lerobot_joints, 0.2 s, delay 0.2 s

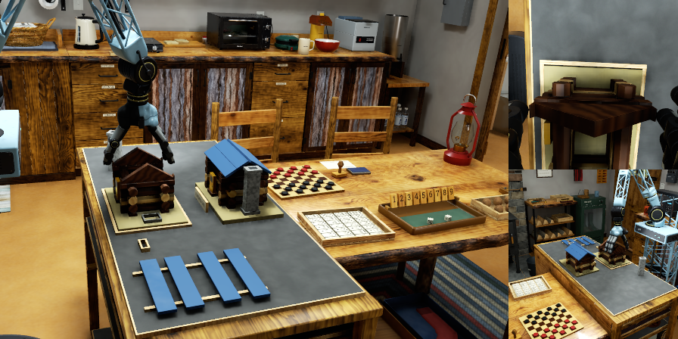R joints 40 26 48 137 -24 26 27, 495 60 1004, 1 15 -99, 100 -1 1, 150, tips 0 -88 177, 30 94 176, 0 86 179, -30 95 177. Torso joints 578. Camera 226 -1469 1564, 37 86 -36, 93 -37 7
{"j1.pos": 39.8, "j2.pos": 25.8, "j3.pos": 47.9, "j4.pos": 136.8, "j5.pos": -24.0, "j6.pos": 25.6, "j7.pos": 26.8, "grip.pos": 99, "thumb_x.pos": 0.0, "thumb_y.pos": -88.1, "thumb_z.pos": 177.4, "index_x.pos": 30.3, "index_y.pos": 94.5, "index_z.pos": 176.1, "middle_x.pos": 0.0, "middle_y.pos": 85.7, "middle_z.pos": 179.2, "ring_x.pos": -30.3, "ring_y.pos": 95.0, "ring_z.pos": 176.5, "t1.pos": 578.2}

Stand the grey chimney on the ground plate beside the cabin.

{"j1.pos": 42.5, "j2.pos": 21.4, "j3.pos": 53.1, "j4.pos": 136.6, "j5.pos": -17.5, "j6.pos": 28.5, "j7.pos": 26.8, "grip.pos": 91, "thumb_x.pos": 0.0, "thumb_y.pos": -81.3, "thumb_z.pos": 175.7, "index_x.pos": 30.3, "index_y.pos": 124.5, "index_z.pos": 157.1, "middle_x.pos": 0.0, "middle_y.pos": 78.5, "middle_z.pos": 178.4, "ring_x.pos": -30.3, "ring_y.pos": 125.0, "ring_z.pos": 156.5, "t1.pos": 578.1}
